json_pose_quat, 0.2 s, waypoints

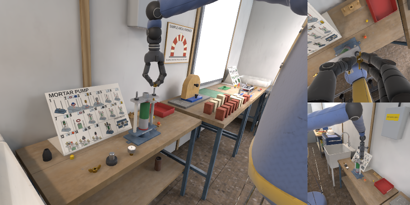R 752 -345 316, -5 -10 -99, -51 -85 11, 8, tips 0 -17 176, 15 14 177, -15 15 177. Base. Camera 149 402 528, 59 -74 -33, -76 -65 9
{"arm": {"position": [0.752, -0.345, 0.316], "rotation": [0.056, 0.962, -0.267, -0.010], "gripper": 0.008, "thumb": [0.000, -0.017, 0.176], "index": [0.015, 0.014, 0.177], "middle": [-0.015, 0.015, 0.177]}, "base": [0.000, 0.000, 0.000]}

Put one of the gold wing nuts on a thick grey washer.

{"arm": {"position": [0.753, -0.344, 0.312], "rotation": [0.044, 0.963, -0.267, -0.010], "gripper": 0.000, "thumb": [0.000, -0.008, 0.172], "index": [0.015, 0.007, 0.175], "middle": [-0.015, 0.008, 0.175]}, "base": [0.000, 0.000, -0.001]}
